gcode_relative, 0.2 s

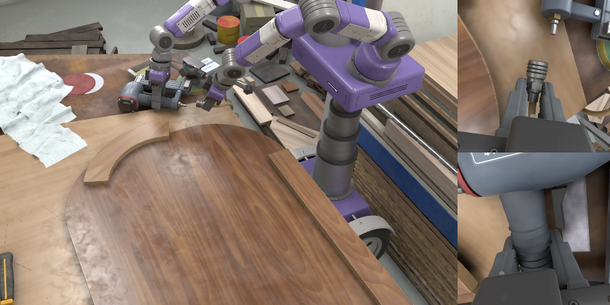R 671 -169 20, 20 19 -96, -57 -78 -27, 38. L 544 -36 68, 21 -39 -90, -63 -75 19, 18. Camera 1122 1291 1234, -32 -65 -69, -90 43 1

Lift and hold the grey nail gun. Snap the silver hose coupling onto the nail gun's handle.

T1 G91 G1 X0.0 Y0.0 Z0.0 A0.0 B0.0 C0.0 S0.0
T2 G91 G1 X-2.6 Y-26.1 Z-9.9 A-1.7 B2.0 C3.1 S0.4
